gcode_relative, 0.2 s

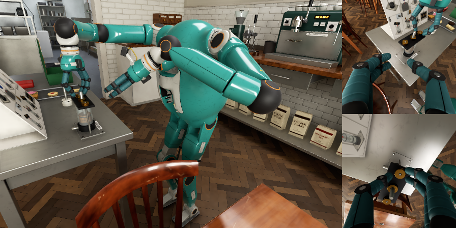R 532 -54 1000, 0 0 -100, -90 -43 0, 27, tips 0 -22 146, 12 21 147, -12 21 146. L 456 150 1055, 58 -55 -60, -68 -73 1, 34, tips 0 26 146, 12 -25 147, -12 -25 147. Base. Camera 672 770 1268, -54 -72 -43, -81 59 3

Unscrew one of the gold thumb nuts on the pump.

T1 G91 G1 X0.1 Y0.2 Z-3.5 A0.0 B0.0 C-25.3 S26.3
T2 G91 G1 X0.0 Y0.0 Z0.0 A0.0 B0.0 C0.0 S34.2
